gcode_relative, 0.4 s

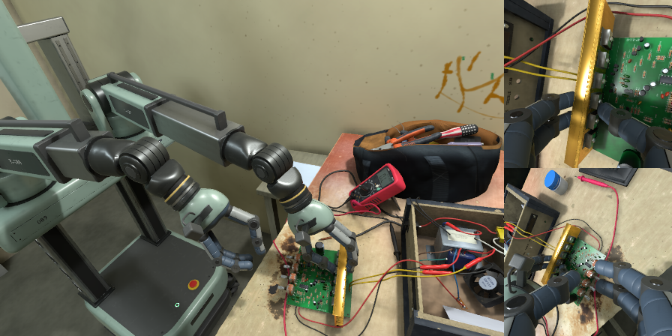R 701 -75 882, 64 10 -76, -54 -64 -55, 15, tips 0 -16 145, 12 15 146, -12 15 146. L 824 34 788, 55 -7 -83, -81 -30 -51, 20, tips 0 19 144, 12 -18 146, -12 -19 146. Camera 933 -313 1288, -52 64 -56, 83 53 -17

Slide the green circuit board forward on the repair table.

T2 G91 G1 X-6.6 Y-3.6 Z-0.3 A0.0 B0.0 C0.0 S5.3
